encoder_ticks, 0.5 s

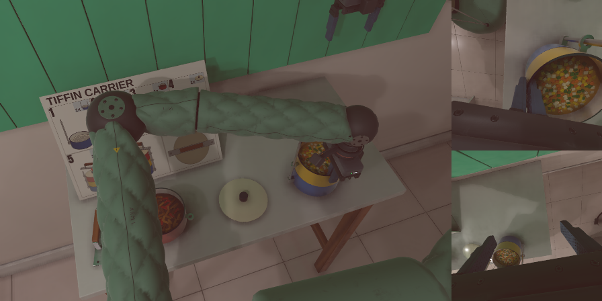R joints -24 132 32 95 127 -87 25, 731 -450 316, 0 0 -100, 0 -100 0, 110. L joints 106 -2 -89 111 104 -85 16, 443 -291 107, 1 -1 -100, 99 -11 1, 4. Torso joints 454. Camera 67 155 918, 55 -21 -81, -35 -94 1
1770,3552,2413,3133,3496,1059,2334,110,3254,2029,1040,3314,3231,1081,2232,4,454

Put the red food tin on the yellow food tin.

1770,3552,2413,3133,3496,1059,2334,110,3257,2029,1042,3313,3235,1080,2230,22,454
